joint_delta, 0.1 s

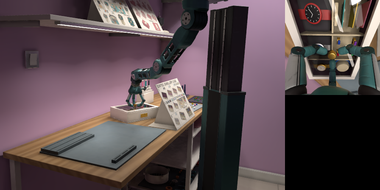R joints 74 37 45 -21 -47 -147, 204 -541 76, 0 0 -100, 14 99 0, 33, tips 0 -24 136, 22 12 137, -22 12 136. Torso joints 772. Base. Camera 780 1248 489, -33 -93 -17, -94 33 2

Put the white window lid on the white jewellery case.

R500492537509473486507t500494500i505503499m495503500 B500500500
